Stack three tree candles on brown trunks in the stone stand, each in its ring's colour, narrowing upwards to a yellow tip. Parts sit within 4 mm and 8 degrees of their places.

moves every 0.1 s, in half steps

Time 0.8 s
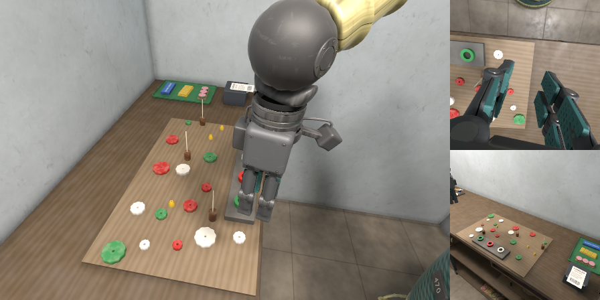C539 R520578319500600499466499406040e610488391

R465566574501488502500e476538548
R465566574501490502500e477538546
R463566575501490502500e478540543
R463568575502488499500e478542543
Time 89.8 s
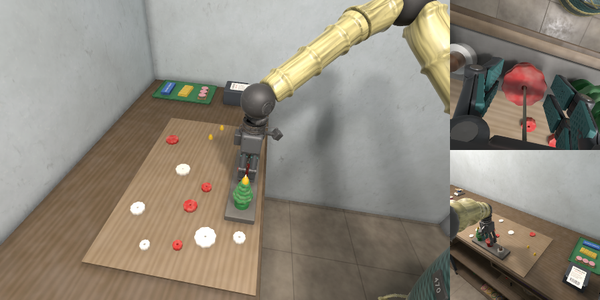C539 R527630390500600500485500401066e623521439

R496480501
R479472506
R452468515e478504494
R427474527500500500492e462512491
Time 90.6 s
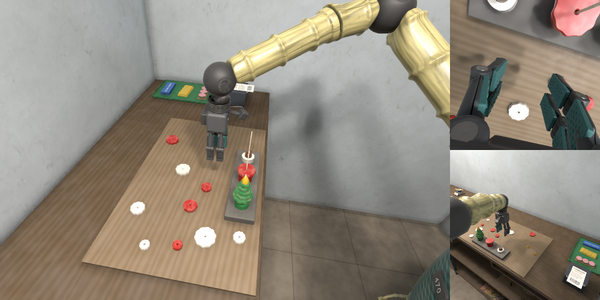C539 R500623404501600500485500401058e611526436

R416518576e448540494
R416520576e446544493
R420520575e444546490
R420522575e441550487
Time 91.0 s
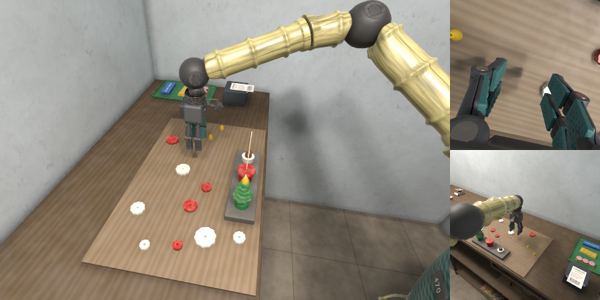C539 R482628421501600499485499401058e598535434

R420524575e438554484
R420526575e436558480
R423528573e432562475
R432526563e440560474
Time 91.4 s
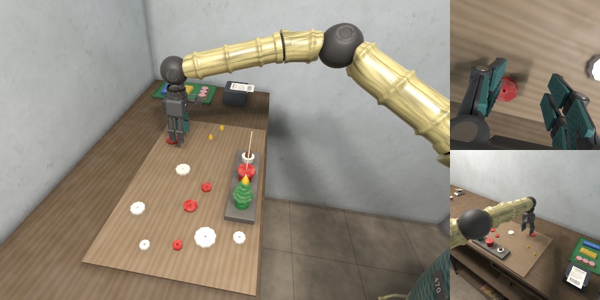C539 R467632435501600499485499401058e584549429

R449520546
R465514531
R480508521
R489504511
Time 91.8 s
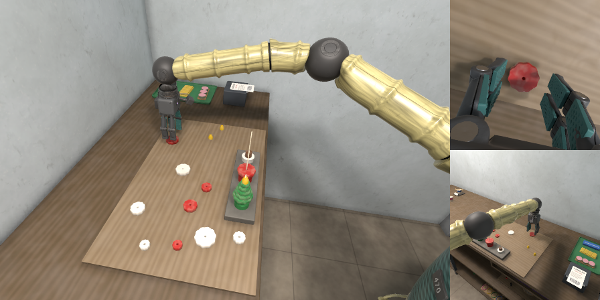C539 R459636443500600500485500401058e576557425

hold
hold
hold
R501508497
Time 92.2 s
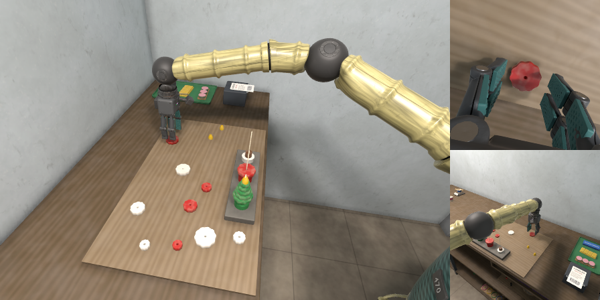C539 R458636443500600500485500401058e575557425

R501520497
R499530498
R499530498
R499522498
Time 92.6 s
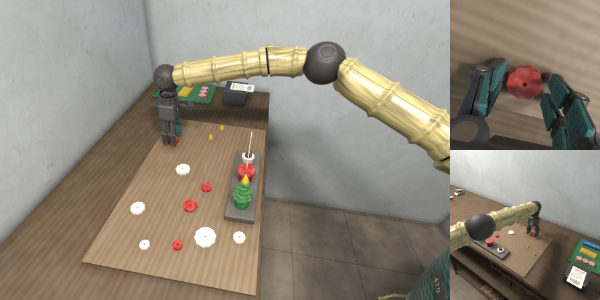C539 R458642443500600500485500401058e575559425

R502512499
R502506499
hold
hold
R499498498500500500483
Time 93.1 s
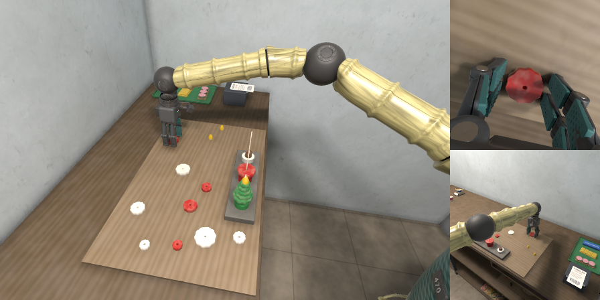C539 R458644443500600500485500401058e575560425

hold
hold
hold
hold
hold
